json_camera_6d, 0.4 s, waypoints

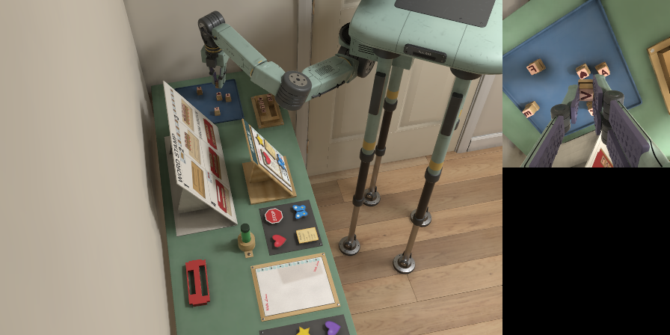R -119 -313 2051, 4 62 78, 95 23 -23, 15. Base. Camera 2316, -5 -62 -79
{"arm": {"position": [-0.119, -0.313, 2.051], "rotation": [0.317, -0.751, 0.579, 0.948, 0.226, -0.225], "gripper": 0.015}, "base": [0.000, 0.000, 0.000]}

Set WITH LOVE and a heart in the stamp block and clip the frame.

{"arm": {"position": [0.037, -0.274, 2.018], "rotation": [-0.073, -0.781, 0.621, 0.996, -0.090, 0.004], "gripper": 0.009}, "base": [0.000, 0.000, 0.000]}
